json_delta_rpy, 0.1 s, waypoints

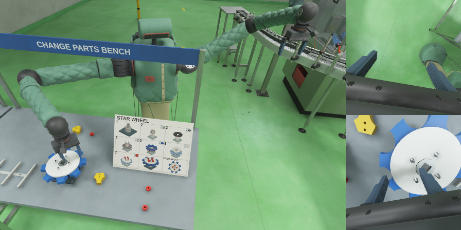R 690 -477 124, 0 0 -100, 46 -89 0, 68. L 419 738 514, 0 0 -100, 0 -100 0, 110. Base. Camera 1390 -73 970, -74 12 -66, 14 99 3

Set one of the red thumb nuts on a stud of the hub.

{"right": {"position": {"x": -4.9, "y": 18.7, "z": 5.0}, "rotation": {"roll": -0.2, "pitch": 0.2, "yaw": 0.4}}, "left": {"position": {"x": 0.0, "y": 0.5, "z": -0.4}, "rotation": {"roll": 0.0, "pitch": -0.1, "yaw": 0.0}}, "base": {"forward": 0.5, "left": 0.5, "turn_left": 0.0}}
